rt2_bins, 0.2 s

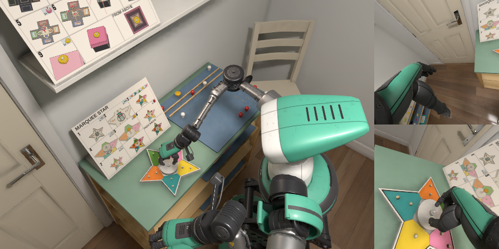R 537 -54 49, 1 0 -100, 94 33 1, 20, tips 15 22 125, 15 71 126, 7 45 65, -10 42 57, -22 40 53. L 382 371 427, 0 0 -100, -99 -16 0, 96, tips 15 12 123, 21 -106 124, 4 -106 125, -13 -107 122, -28 -104 102. Base. Camera 317 569 1158, 13 -61 -78, -98 -20 0

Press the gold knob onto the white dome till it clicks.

0 126 115 142 128 128 128 171 128 127 128 128 130 128 128 128 129 128 127 130 128 128 128 128 128 128 128 128 128 0 128 128 128 128 128 128 128 128 128 128 128 128 128 128 128 128 128 128
